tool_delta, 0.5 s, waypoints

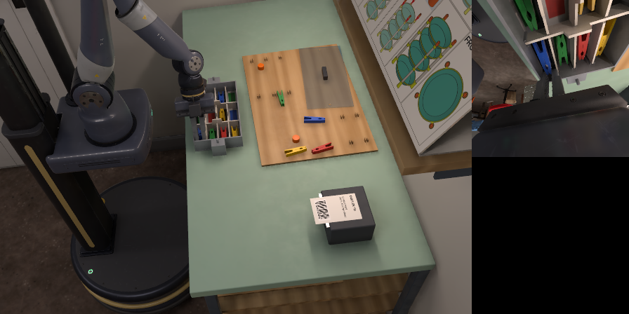R -190 1034 931, 5 91 -42, 99 0 10, 9. Base. Camera 1922, -6 77 63, 100 8 0

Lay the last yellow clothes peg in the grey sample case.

R499500498500500500503 B500500500
